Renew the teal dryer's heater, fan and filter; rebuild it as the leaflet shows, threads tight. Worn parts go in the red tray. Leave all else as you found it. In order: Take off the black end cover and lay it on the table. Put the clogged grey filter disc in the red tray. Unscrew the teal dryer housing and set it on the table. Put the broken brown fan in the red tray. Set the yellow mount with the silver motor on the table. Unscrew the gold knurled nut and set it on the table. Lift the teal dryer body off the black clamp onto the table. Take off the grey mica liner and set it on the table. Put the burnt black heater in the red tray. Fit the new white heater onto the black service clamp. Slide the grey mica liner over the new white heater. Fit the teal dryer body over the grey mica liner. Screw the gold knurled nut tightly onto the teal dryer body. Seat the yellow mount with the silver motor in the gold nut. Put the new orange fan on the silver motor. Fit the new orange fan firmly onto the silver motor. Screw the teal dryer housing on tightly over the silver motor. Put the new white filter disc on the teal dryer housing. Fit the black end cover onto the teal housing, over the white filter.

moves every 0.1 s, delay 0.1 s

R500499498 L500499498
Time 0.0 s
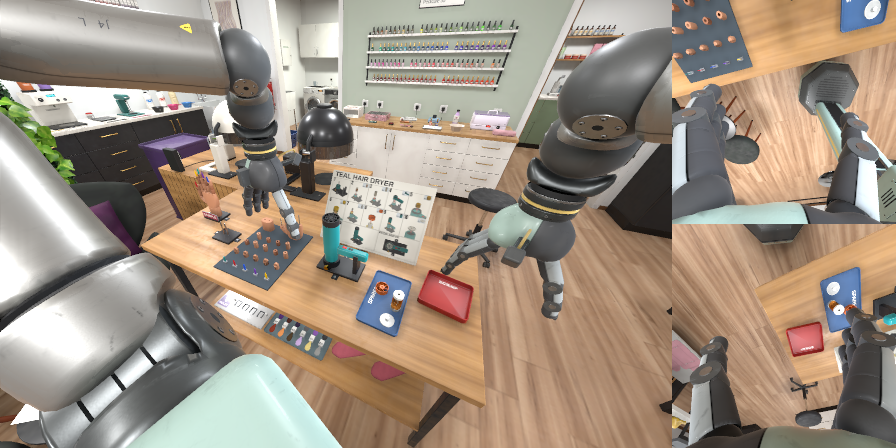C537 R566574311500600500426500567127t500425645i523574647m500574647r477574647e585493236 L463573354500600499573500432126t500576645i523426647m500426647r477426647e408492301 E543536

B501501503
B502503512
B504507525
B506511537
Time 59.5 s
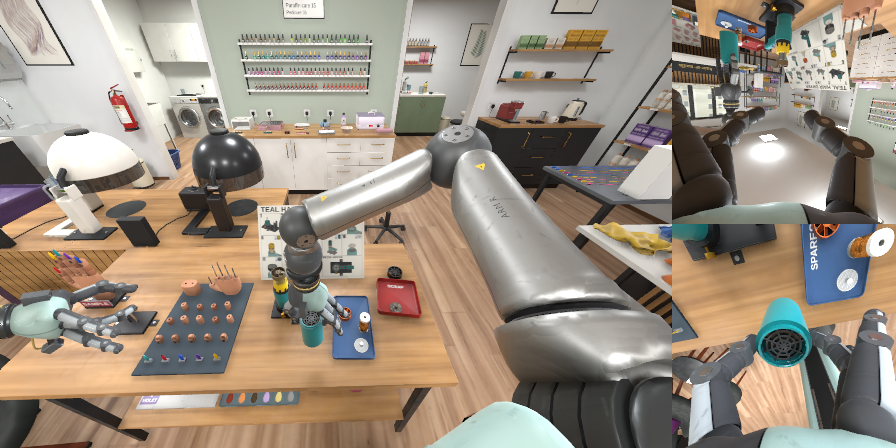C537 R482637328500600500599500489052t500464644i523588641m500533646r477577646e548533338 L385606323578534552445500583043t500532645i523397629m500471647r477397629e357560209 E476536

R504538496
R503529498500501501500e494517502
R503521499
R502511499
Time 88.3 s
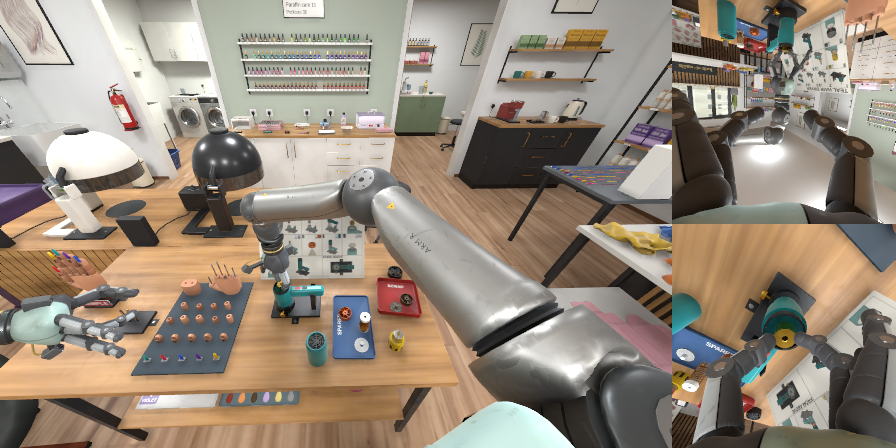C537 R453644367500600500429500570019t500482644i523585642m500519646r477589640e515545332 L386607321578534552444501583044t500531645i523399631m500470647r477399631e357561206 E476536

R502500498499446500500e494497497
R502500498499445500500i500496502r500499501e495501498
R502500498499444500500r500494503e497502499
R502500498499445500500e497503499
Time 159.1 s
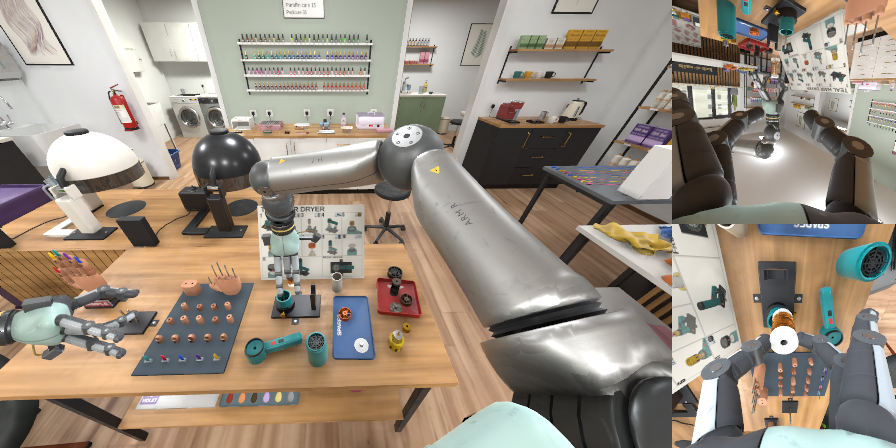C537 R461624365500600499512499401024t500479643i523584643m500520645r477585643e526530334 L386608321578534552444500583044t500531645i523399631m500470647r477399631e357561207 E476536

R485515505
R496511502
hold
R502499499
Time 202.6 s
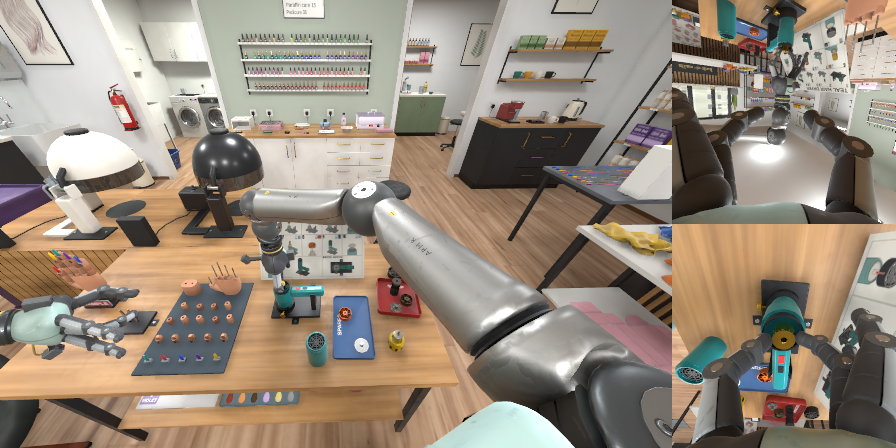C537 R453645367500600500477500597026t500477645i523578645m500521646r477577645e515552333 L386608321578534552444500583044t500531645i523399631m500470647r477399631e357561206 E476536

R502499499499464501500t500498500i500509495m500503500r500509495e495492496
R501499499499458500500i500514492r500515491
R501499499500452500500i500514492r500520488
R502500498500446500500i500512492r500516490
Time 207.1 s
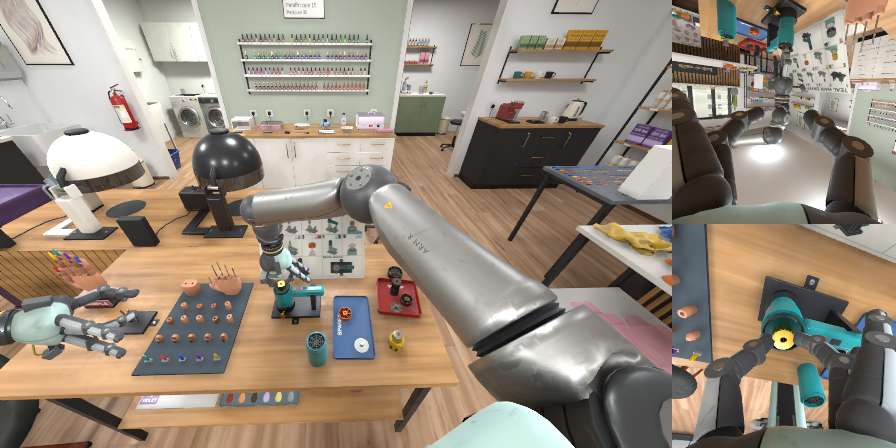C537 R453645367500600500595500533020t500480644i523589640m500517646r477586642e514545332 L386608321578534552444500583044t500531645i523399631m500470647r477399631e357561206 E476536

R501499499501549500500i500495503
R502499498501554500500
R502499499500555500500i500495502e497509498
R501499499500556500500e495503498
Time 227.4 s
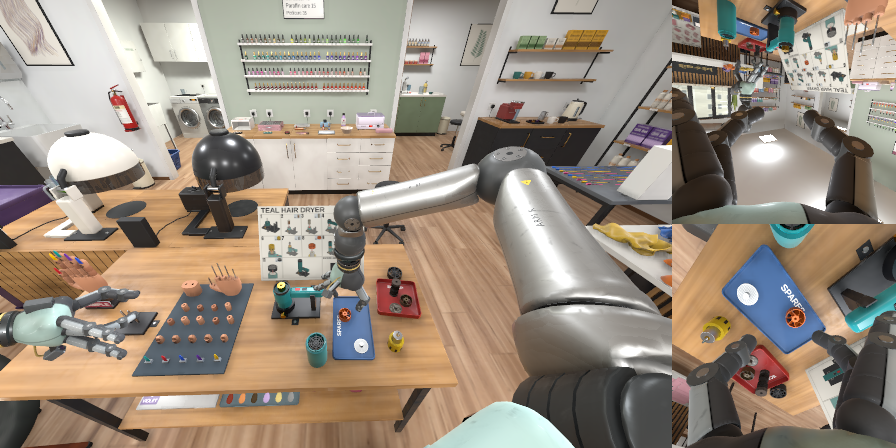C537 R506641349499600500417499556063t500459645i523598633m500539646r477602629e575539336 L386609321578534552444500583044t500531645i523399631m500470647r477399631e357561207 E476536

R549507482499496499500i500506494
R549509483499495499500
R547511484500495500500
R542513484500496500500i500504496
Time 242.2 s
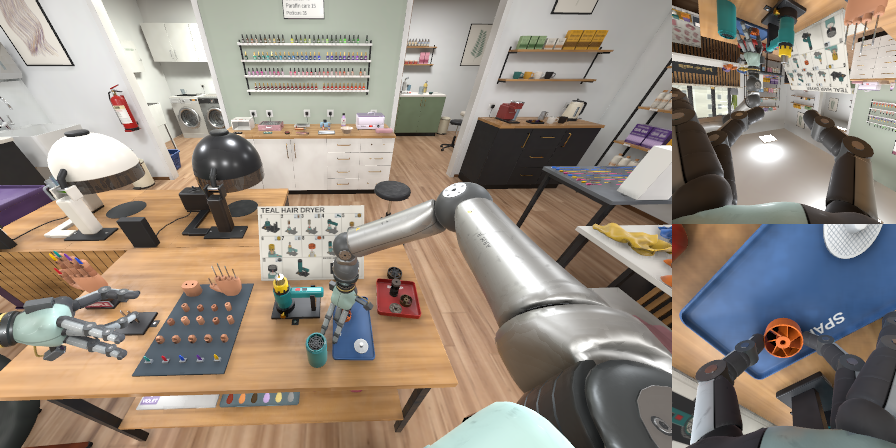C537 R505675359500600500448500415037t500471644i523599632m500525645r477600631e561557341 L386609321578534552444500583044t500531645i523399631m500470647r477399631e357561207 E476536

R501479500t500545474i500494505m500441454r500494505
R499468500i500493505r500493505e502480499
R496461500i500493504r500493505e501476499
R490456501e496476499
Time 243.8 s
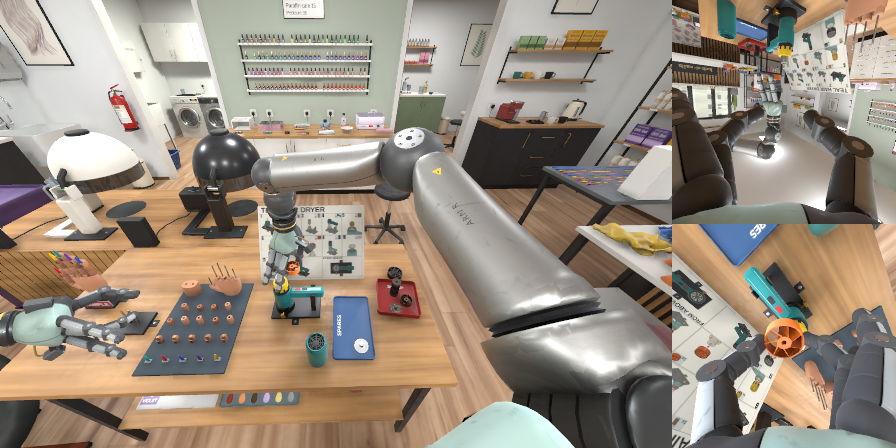C537 R462623366500600499446499416035t500473643i523579645m500526645r477584643e527531334 L386609321578534552444500583044t500531645i523399631m500470647r477399631e357560207 E476536

R481510502501501501500
R492508501
hold
hold
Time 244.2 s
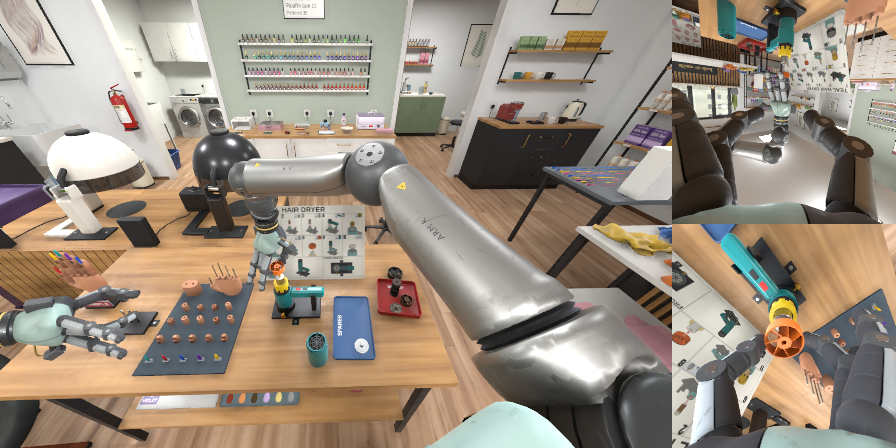C537 R452625367500600499446499416035t500473643i523579645m500526645r477584643e516535331 L387609321578534552444501583044t500531645i523399631m500470647r477399631e358560207 E476536

R502499499
hold
R502503499
R503507499
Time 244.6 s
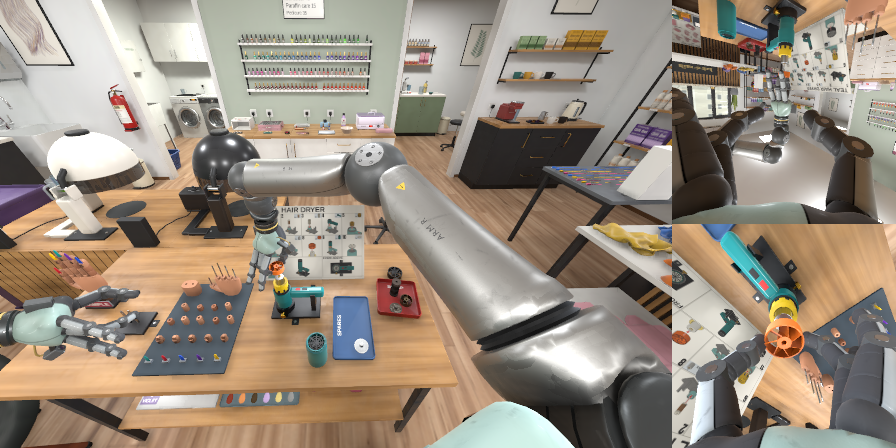C537 R452625367500600500446500416035t500473643i523579645m500526645r477584643e516535331 L386609321578534552444500583044t500531645i523399631m500470647r477399631e357560207 E476536

R504508499
R503508499
R502508499e495504499
R501509499
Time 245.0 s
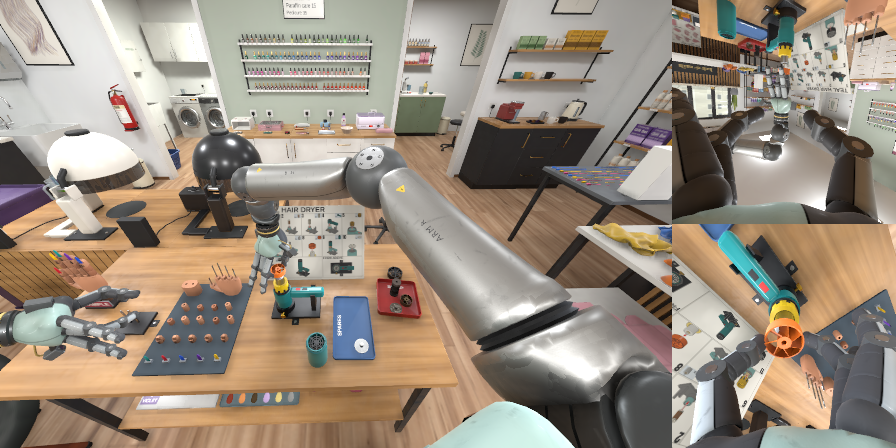C537 R453628367500600500446500416035t500473643i523579645m500526645r477584643e516537331 L386609321578534552444500583044t500531645i523399631m500470647r477399631e357560207 E476536

R501510498
R502513499
R502512499
hold
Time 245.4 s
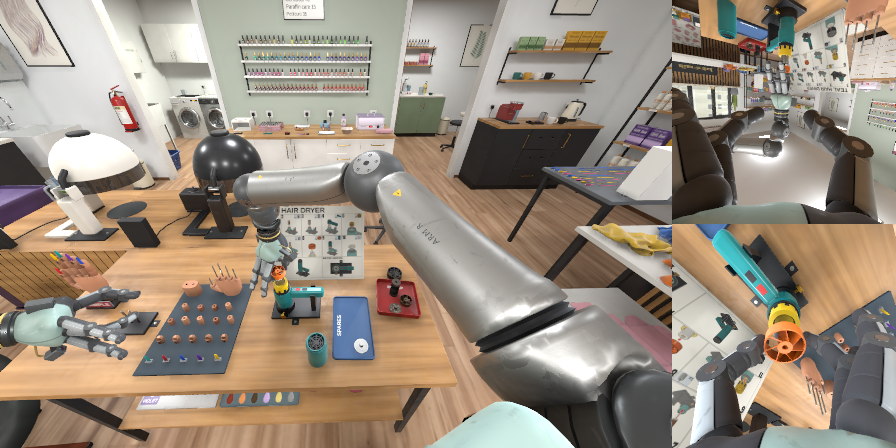C537 R452633367500600500446500416034t500474643i523579645m500526645r477584643e515539332 L386609321578534552444500583044t500531645i523399631m500470647r477399631e357561207 E476536

hold
hold
R501501500500499500500t500533485i500499500m500449469r500503498
R501499500t500512497m500479494r500501499
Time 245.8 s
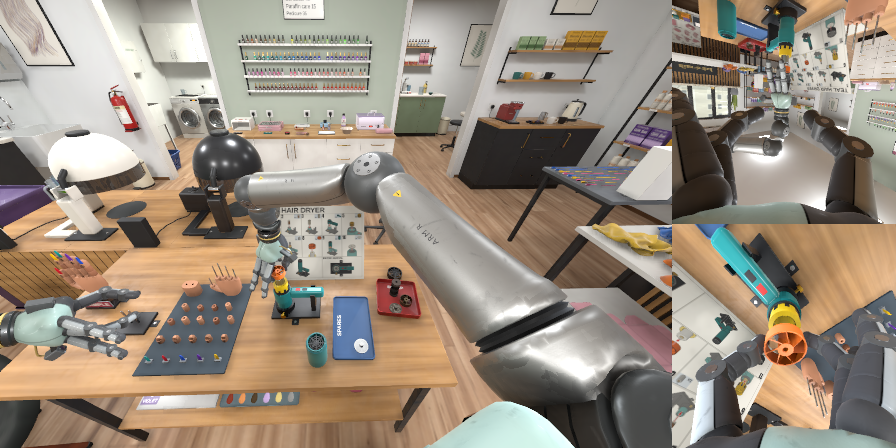C537 R452633367499600500446500416034t500474643i523579645m500526645r477584643e515539332 L386609321578534552444500583044t500531645i523399631m500470647r477399631e357561207 E476536

Rt500499500i500501500m500500501r500501500
Ri500501500
Rm500500499r500502499
Rt500500499m500499499
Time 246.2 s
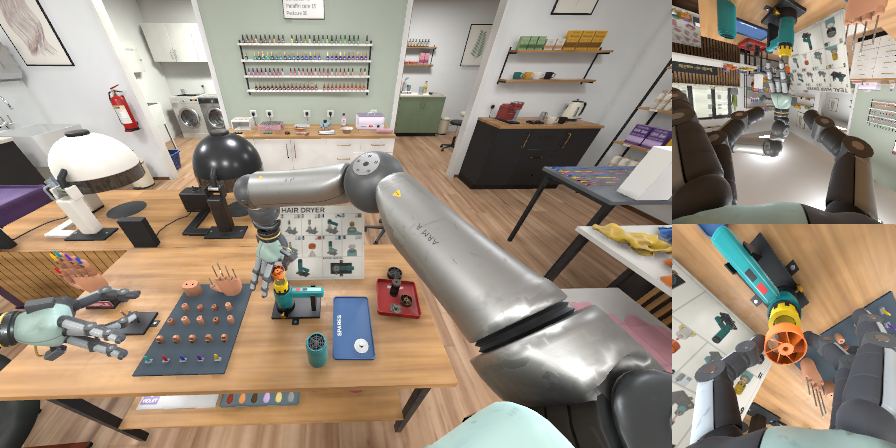C537 R452633367500600500446500416039t500472643i523579645m500528647r477584643e515539332 L386609321578534552444500583044t500531645i523399631m500470647r477399631e357561207 E476536

Rt500497500i500504498m500502499r500504498
R501498499t500496501m500503500
R501495499t500496501m500503500
R502491499i500507496r500506496
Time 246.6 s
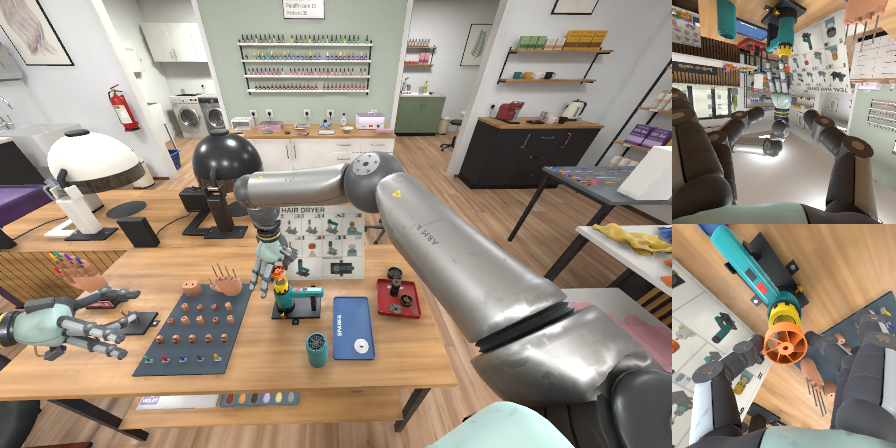C537 R452633367500600500446500416044t500469643i523582643m500531646r477586642e515539331 L386609321578534552444500583044t500531645i523399631m500470647r477399631e357561207 E476536

R502489498t500498501i500513492r500509493
R502488499500501500500t500498501i500513491m500501501r500507495
R502488499i500513491r500510492
R501488499i500509493r500510492
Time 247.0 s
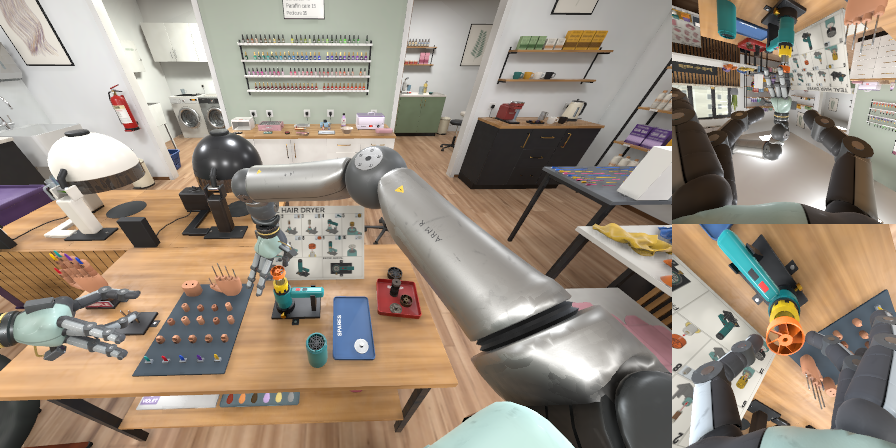C537 R452628367500600500446500416048t500467644i523594636m500532646r477591639e516537331 L386609321578534552444500583044t500531645i523399631m500470647r477399631e357561207 E476536

R501489499i500506495r500508494
R501490499
R502493499i500504497r500504497
Ri500504496r500504496
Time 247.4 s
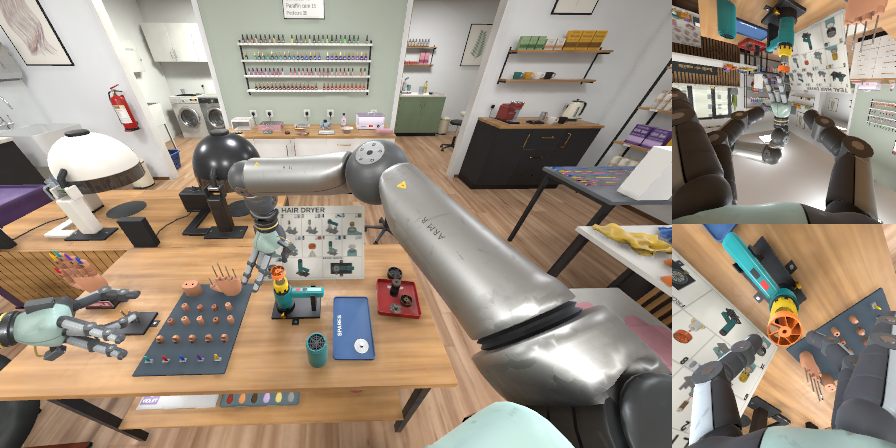C537 R452624367500600500446500416049t500466644i523599632m500533647r477599633e516534331 L386609321578534552444500583044t500531645i523399631m500470647r477399631e357561207 E476536

hold
Ri500501499r500504496
Rr500502498
hold
R502500498
R503500498
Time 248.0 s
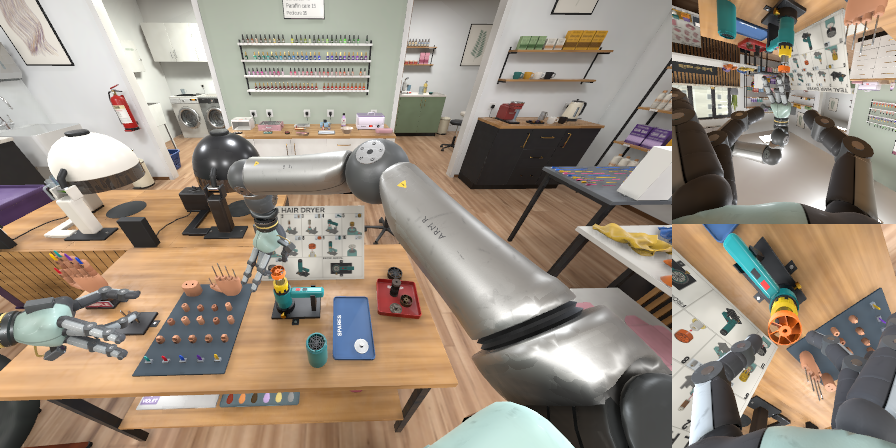C537 R452624367500600500446500416049t500466644i523603629m500533647r477599633e516534331 L386609321578534552444500583044t500531645i523399631m500470647r477399631e357561207 E476536

Rr500503498
hold
Rr500504496
Rr500503497
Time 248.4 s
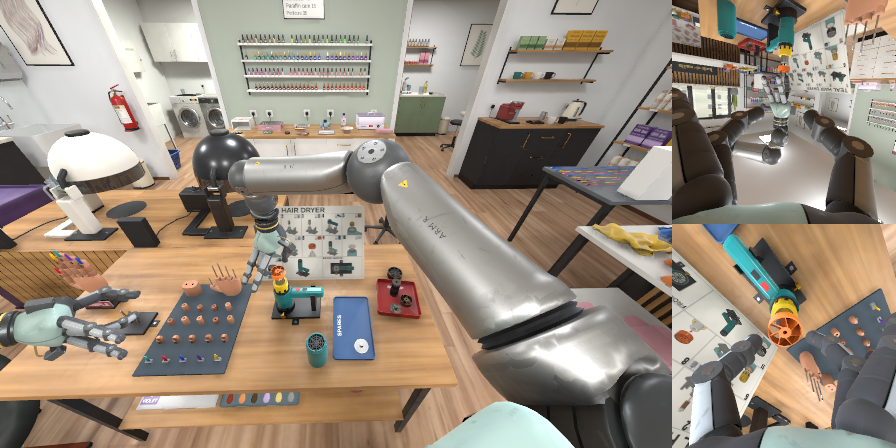C537 R453624367500600500446500416049t500466644i523603629m500533647r477599632e516534331 L386609321578534552444500583044t500531645i523399631m500470647r477399631e357561207 E476536

Rt500503501m500496500
Rt500504501m500495500
Rt500505500m500495500r500501499
Rt500505500m500495500
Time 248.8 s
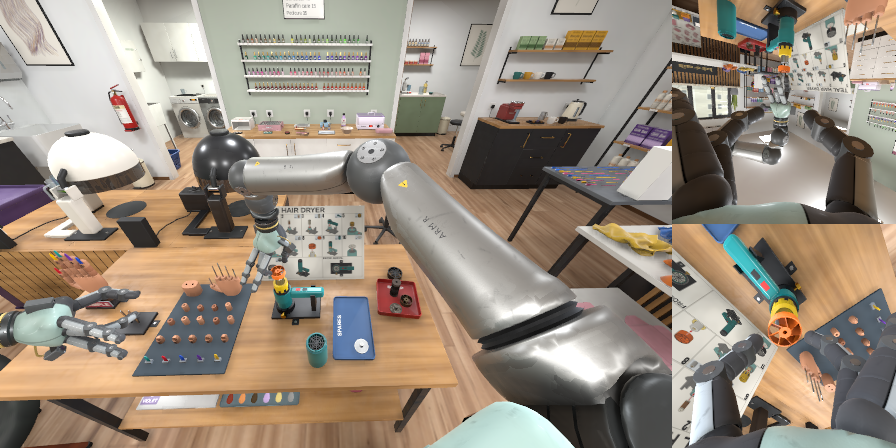C537 R453624367500600500446500416047t500467645i523603629m500531647r477602630e516534331 L386609321578534552444500583044t500531645i523399631m500470647r477399631e357561207 E476536

Rt500505500m500495500
Rt500505500m500495500
Rt500505500m500495500
Rt500505500m500495500
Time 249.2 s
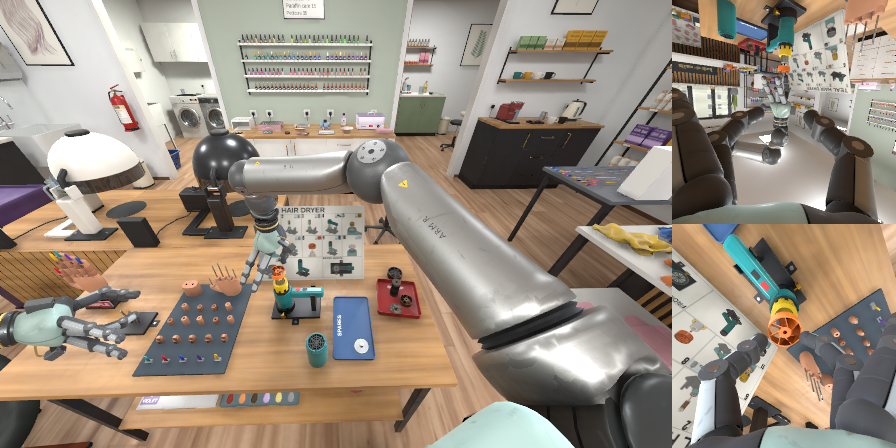C537 R453624367500600500446500416034t500473645i523603629m500524647r477602629e516534331 L386609321578534552444500583044t500531645i523399631m500470647r477399631e357561207 E476536

Rt500505500m500495500
Rt500505500m500495500
Rt500505500m500495500
Rt500505500m500495500
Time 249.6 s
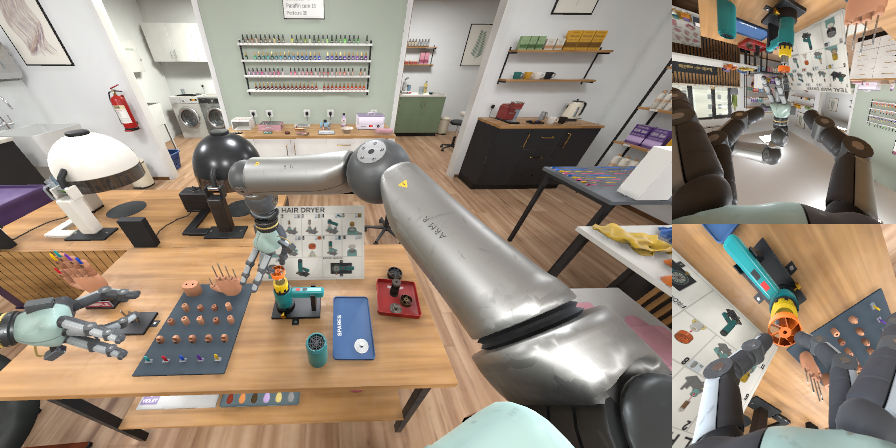C537 R453624367500600500446500416023t500479645i523603629m500519647r477602629e516534331 L386609321578534552444500583044t500531645i523399631m500470647r477399631e357561207 E476536

Rt500505500m500495500
Rt500505500m500495500
Rt500505500m500495500
Rt500505500m500495500
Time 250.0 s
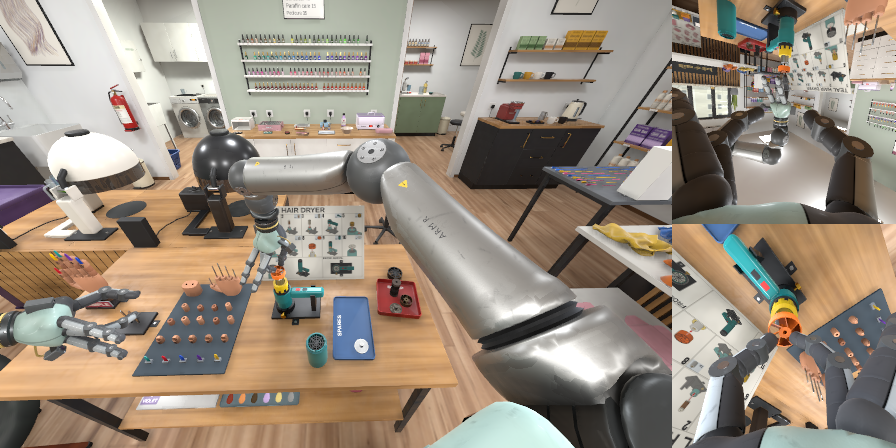C537 R453624367500600500446500416012t500484645i523603629m500513647r477602629e516534331 L386609321578534552444500583044t500531645i523399631m500470647r477399631e357561207 E476536

Rt500505500m500495500
Rt500505500m500494500
Rt500505500
Rt500505500
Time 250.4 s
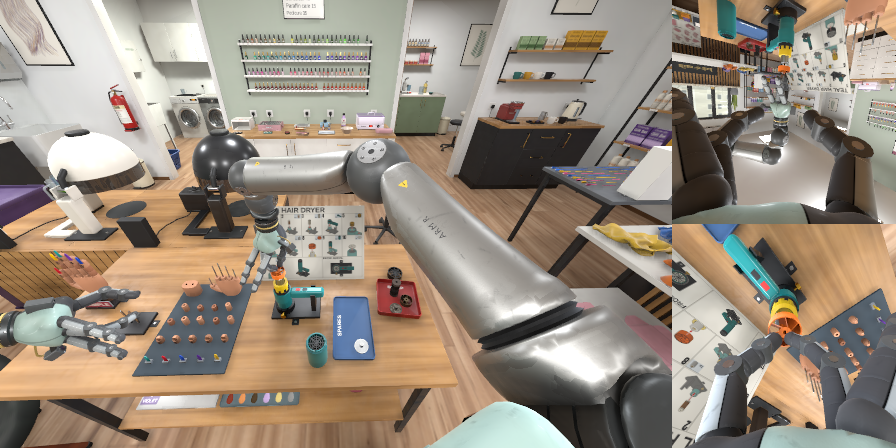C537 R453624367500600500446500416000t500489645i523603629m500507647r477602629e516534331 L386609321578534552444500583044t500531645i523399631m500470647r477399631e357561207 E476536

Rt500507497i500498501m500489495r500498502
Rt500509496i500494505m500485493r500494505
Rt500504498i500494505m500493497r500494505
Ri500494505r500494505
Rt500502499i500494505m500494498r500494505
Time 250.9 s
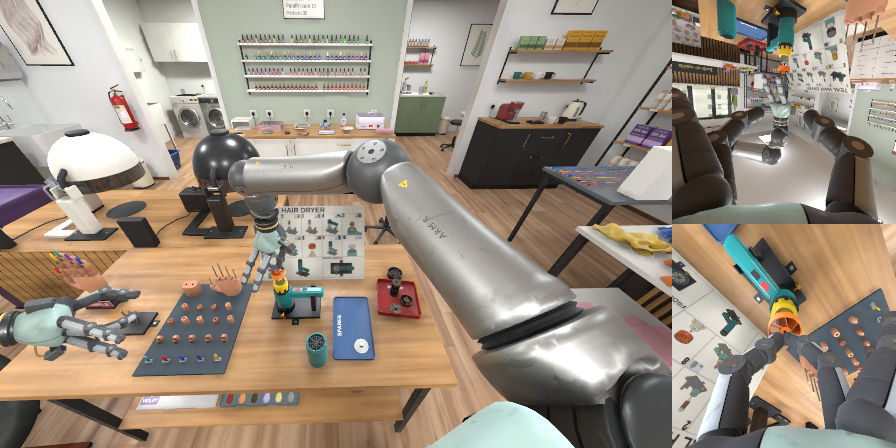C537 R453624367500600500446500416000t500492645i523598633m500505647r477598633e516534331 L386609321578534552444500583044t500531645i523399631m500470647r477399631e357561207 E476536

R502501499i500493505m500494497r500493505
R502504499i500496503m500495497r500496503
R502507499t500503498i500498501
R502508499i500499500r500499500
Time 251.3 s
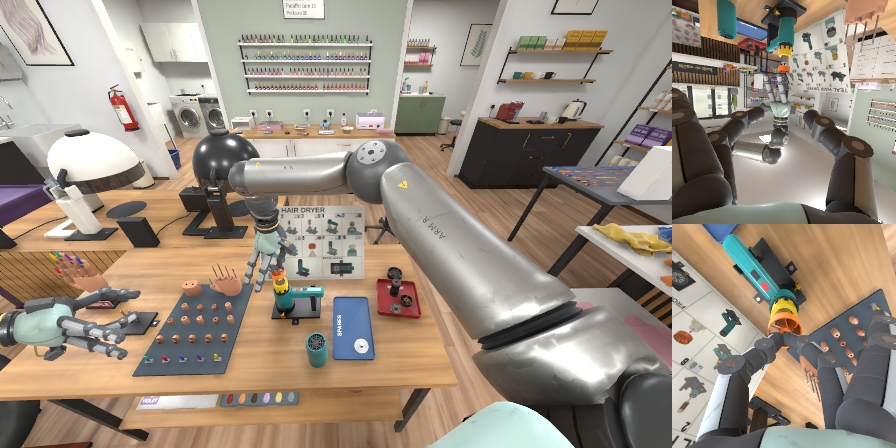C537 R453625367500600500446500416000t500491645i523591638m500505647r477591638e516535331 L386609321578534552444500583044t500531645i523399631m500470647r477399631e357561207 E476536

R501509498t500502499m500495498
R501512498t500511495i500501499m500482491
R501514499t500521489i500499501m500471482r500499501
R502517499t500526485i500495503m500467477r500495503
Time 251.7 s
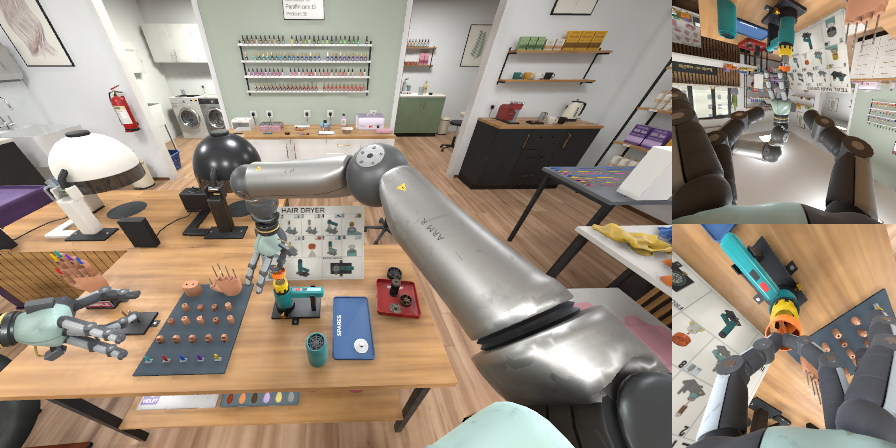C537 R452627368500600501445500416000t500490645i523590638m500503644r477590638e516536332 L386609321578534552444500583044t500531645i523399631m500470647r477399631e357561208 E476536

R502517498i500493504r500494504
R501520497i500493504r500493504
R501521496t500526486i500494503r500493504
Ri500494503m500468479
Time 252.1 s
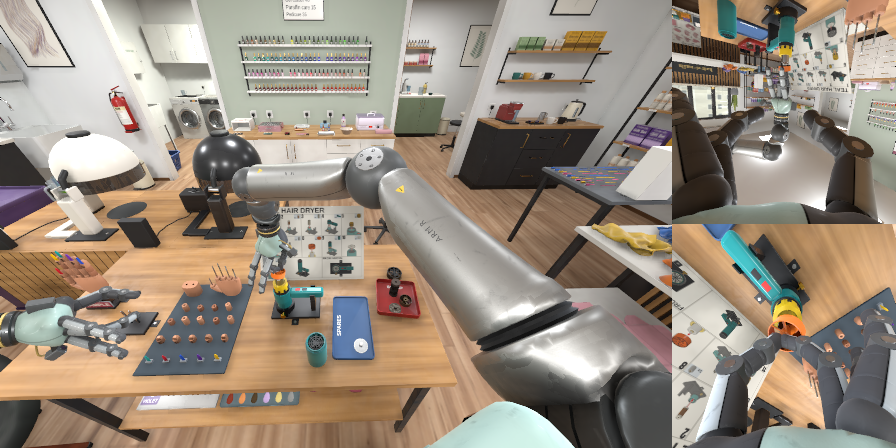C536 R452628369499600502445501417000t500491644i523585642m500501643r477585642e515537332 L386609321578534552444500583044t500531645i523399631m500470647r477399631e357561208 E476536

R500517494r500495502
R499512493i500497502
R499506493i500498501
R499499494
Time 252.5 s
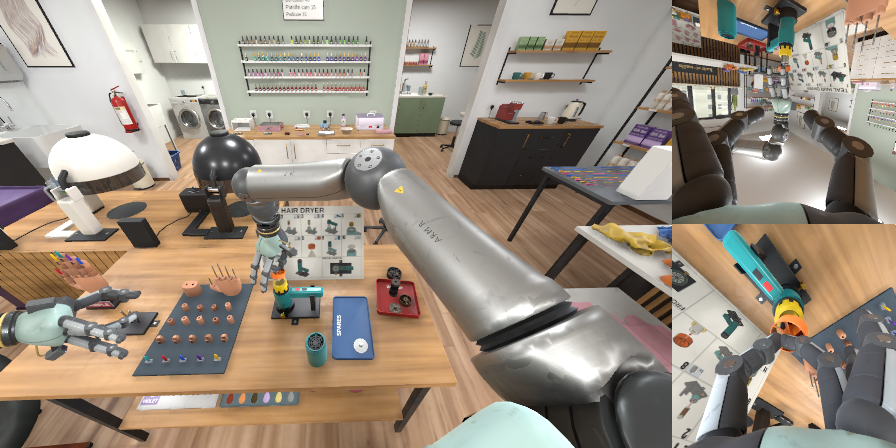C537 R453628369500600502445501417000t500490644i523579644m500501643r477578645e515537332 L386609321578534552444500583044t500531645i523399631m500470647r477399631e357561208 E476536

R500493494t500527485
R501488496m500468477
R502488498
R502492499m500466476
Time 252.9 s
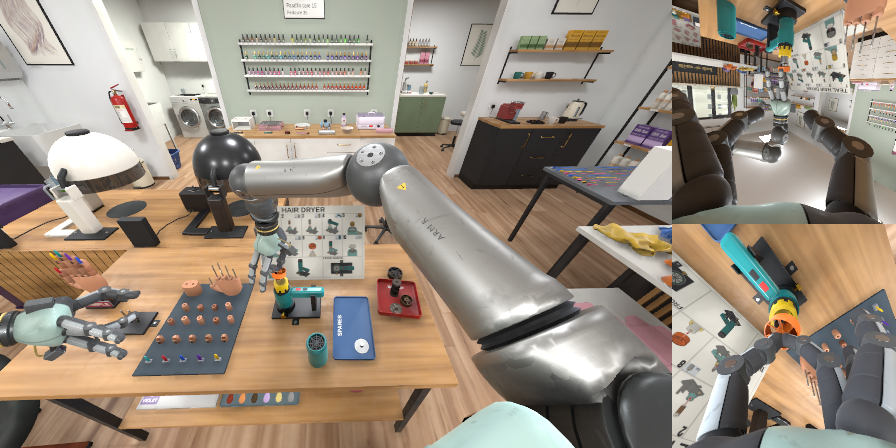C537 R453625367500600500446500416000t500491645i523578645m500502645r477578645e517535331 L386609321578534552444501583044t500531645i523399631m500470647r477399631e358561207 E476536

hold
hold
hold
hold
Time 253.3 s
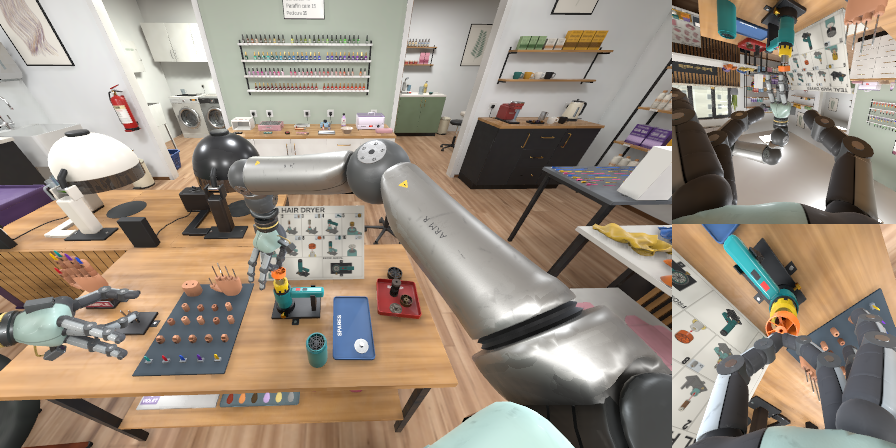C537 R453624367500600500446500416000t500491645i523578645m500502645r477578645e516534331 L386609321578534552444500583044t500531645i523399631m500470647r477399631e357561207 E476536

Rt500522488i500497501m500470480r500497501
Rt500510493i500504498m500484489r500504498
Rt500486499i500514492m500514500r500517491
Rt500470500i500519489m500535502r500521488
Rt500469501i500517489m500537503r500517489
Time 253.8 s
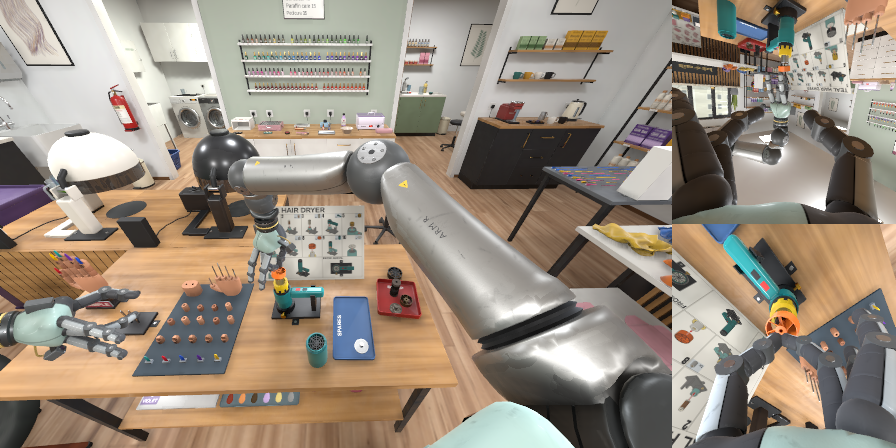C537 R453624367500600500446500416000t500489644i523581643m500503644r477583643e516534331 L386609321578534552444500583044t500531645i523399631m500470647r477399631e357561207 E476536

Rt500477501i500511492m500526502r500512491
Rt500489500i500507495
Ri500505497m500503500
Rt500499500i500504497
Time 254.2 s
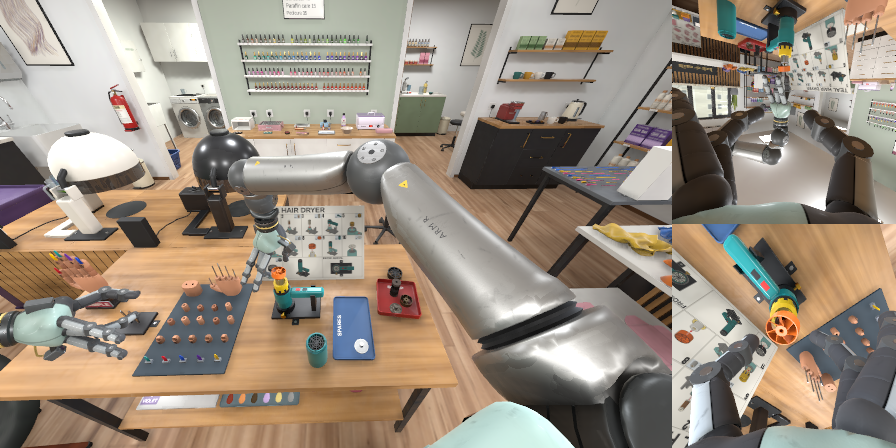C537 R453624367500600500446500416059t500461645i523599632m500538647r477601630e516534331 L386609321578534552444500583044t500531645i523399631m500470647r477399631e357561207 E476536

hold
Rm500499500
Ri500502498
Rt500501500m500499499
R502501499
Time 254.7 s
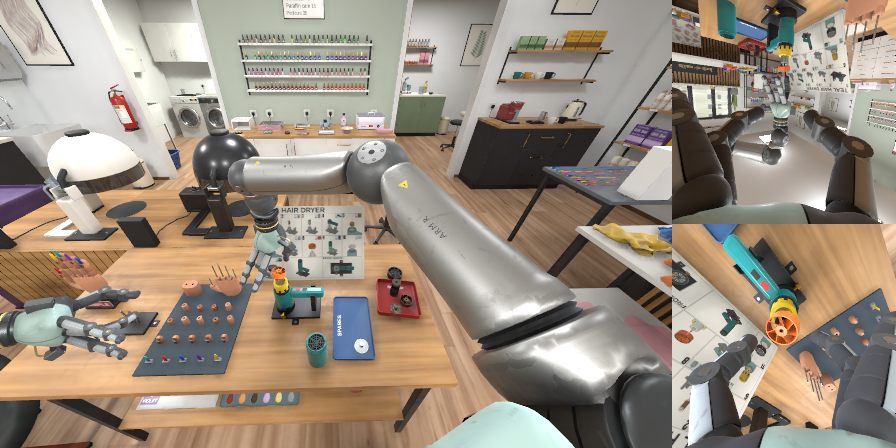C537 R453624367500600500446500416060t500460645i523600631m500538647r477602629e516534331 L386609321578534552444500583044t500531645i523399631m500470647r477399631e357561207 E476536

R502505498
R502510498
R502513499
R502514499
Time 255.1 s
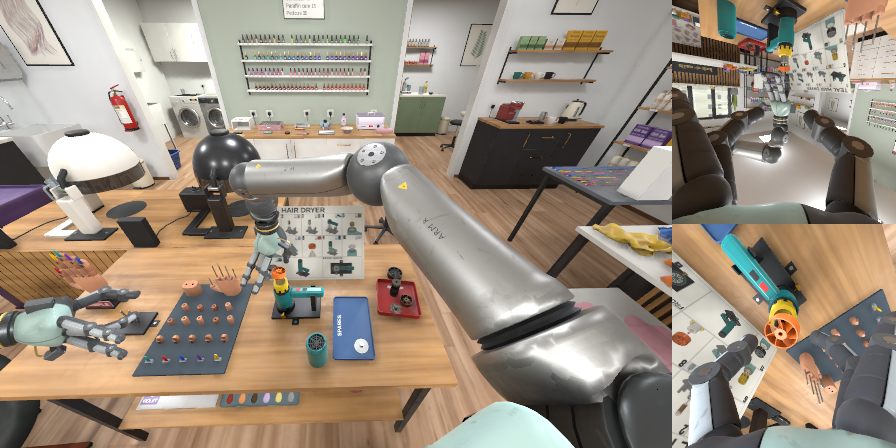C537 R453625367500600500446500416059t500461645i523601631m500537646r477603629e516536331 L386609321578534552444500583044t500531645i523399631m500470647r477399631e357561207 E476536

R502513499
R501511499
R501506499
hold
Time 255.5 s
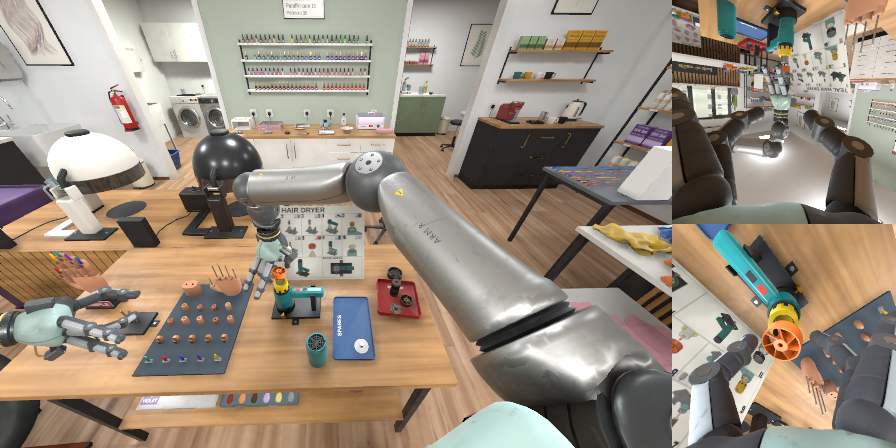C537 R453632367500600500446500416059t500461645i523601631m500537646r477603629e516539332 L386609321578534552444500583044t500531645i523399631m500470647r477399631e357561207 E476536

hold
Rt500502500i500502498m500498500
Rt500505500m500495500
R502500499t500509500m500492500
Rt500511500m500490500
Rt500505500m500496500
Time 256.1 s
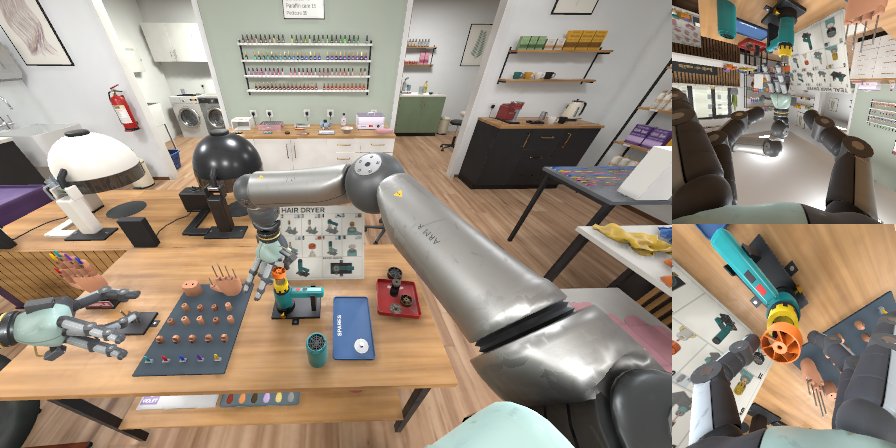C537 R452633367500600500446500416051t500464645i523600632m500533646r477603629e516540332 L386609321578534552444500583044t500531645i523399631m500470647r477399631e357561207 E476536

Rt500513497i500501499m500481495r500499501
Rt500529489i500499501m500459481r500496503
Rt500543477i500496503m500444460r500493506
Rt500541476i500494504m500452464r500494505
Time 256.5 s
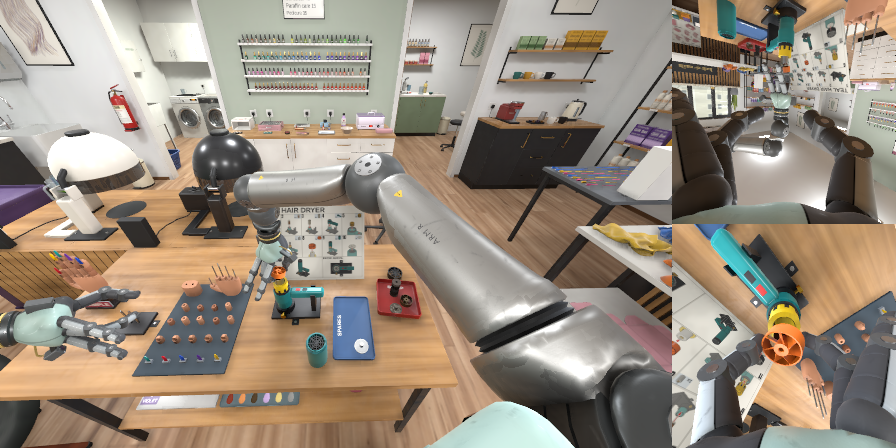C537 R453633367500600500446500416026t500475644i523599633m500518643r477601630e516540332 L386609321578534552444500583044t500531645i523399631m500470647r477399631e357561207 E476536

R502503499t500537480i500493505m500454469r500494505
R504507501t500527487i500493505m500459475r500494505e494503498
R505509502t500517493i500493504m500463480r500493505
R506509503501500499500t500509497i500493504m500469485r500493505
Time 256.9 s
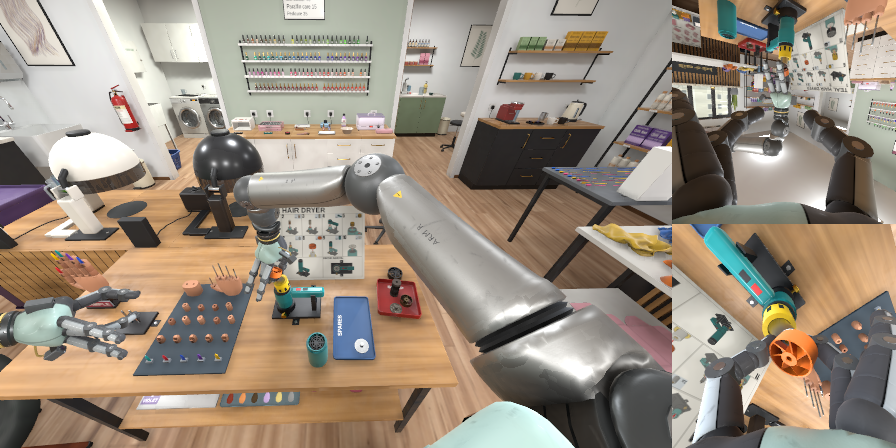C537 R452633366499600499446499416015t500487640i523592638m500519645r477594636e516540332 L386609321578534552444500583044t500531645i523399631m500470647r477399631e358561207 E476536

Rt500502501i500493504m500477491r500493504
Rt500499501i500493504m500486495r500493504
R506505504t500493503i500493504m500495499r500493504
R506503504t500490504m500501501r500498501
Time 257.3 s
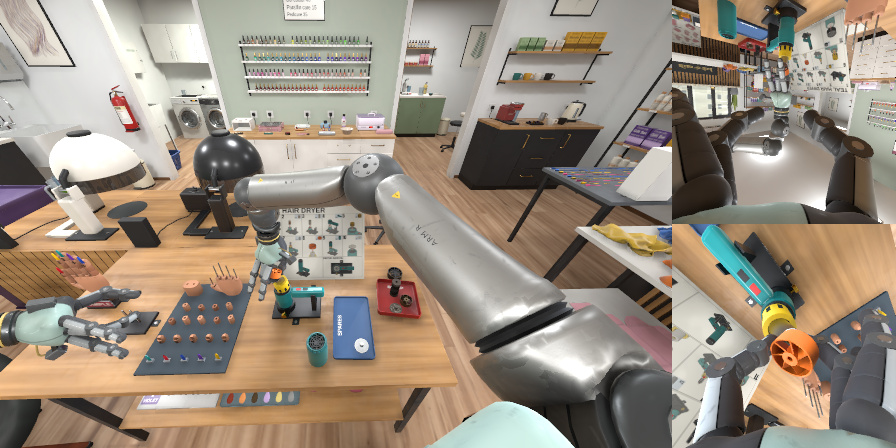C536 R451634367499600499446498416017t500486641i523583643m500520645r477585642e516540333 L386609321578534552444500583044t500531645i523399631m500470647r477399631e358561208 E476536

R506500503i500504497r500504497
R506497502t500493502i500522485m500500501r500519486
R504495500i500520487
R503494499t500498500i500513491m500497500r500513491
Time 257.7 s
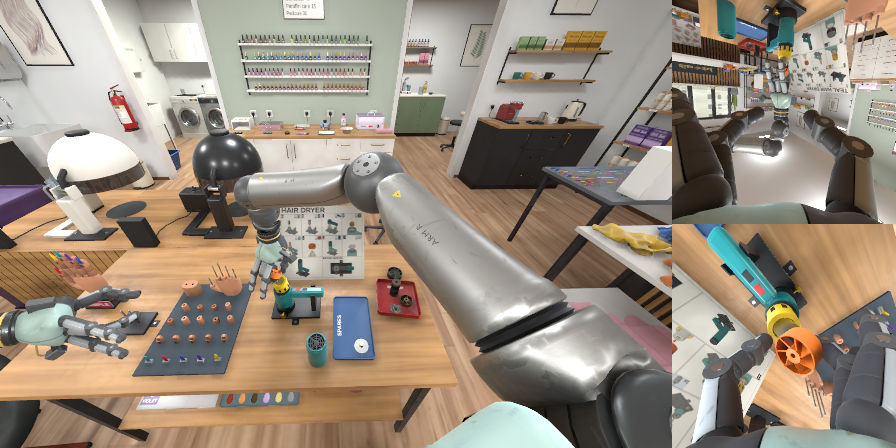C537 R452633367499600499446499416031t500477645i523586641m500526647r477588640e516539332 L386609321578534552444501583044t500531645i523399631m500470647r477399631e358561207 E476536

Ri500507494m500496500r500507495
hold
Rm500498500
Ri500502499
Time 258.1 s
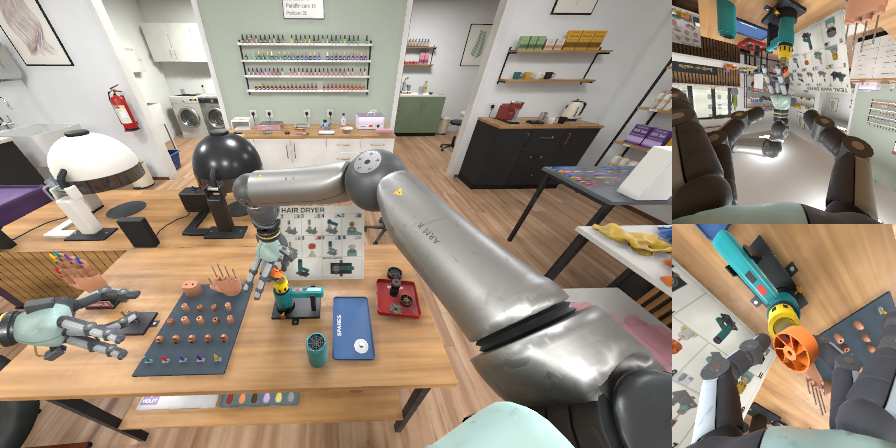C537 R453632367500600500446500416030t500475645i523601630m500523647r477602630e516538332 L386609321578534552444500583044t500531645i523399631m500470647r477399631e357561207 E476536

L503499500t500502500m500499500
L510501505t500505500m500495500
Rm500500499r500502498 L518504510t500509500m500492500
L524506513m500492500
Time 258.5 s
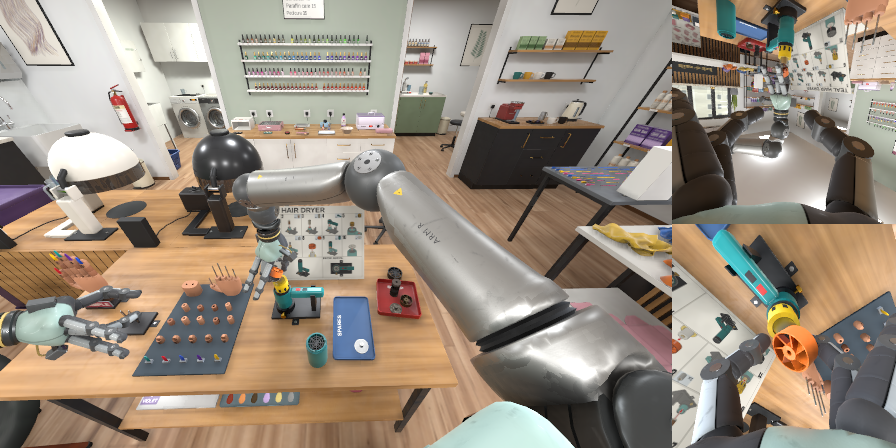C537 R453632367500600500446500416030t500475645i523603629m500522647r477601630e516538332 L388609322578534552444500583046t500533645i523399631m500469647r477399631e358561207 E476536

Rm500501500 L526506513500499500500
L528507513500498500500
L528507512
L528507511500498500500
